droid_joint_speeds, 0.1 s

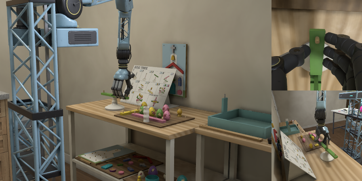R joints -21 71 19 86 -37 29 -126, 652 396 107, -1 0 -100, -99 -11 1, 25, tips 0 -25 175, 30 23 177, 0 23 178, -30 24 178. Torso joints 863. Camera -668 -1558 527, 58 80 -16, 81 -59 -1

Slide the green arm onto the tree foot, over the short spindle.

[0.00, 0.01, 0.00, 0.00, 0.00, -0.01, 0.00, 0.93, 0.000, 0.000, 0.000, 0.000, 0.000, 0.000, 0.000, 0.000, 0.000, 0.000, 0.000, 0.000, 0.000]
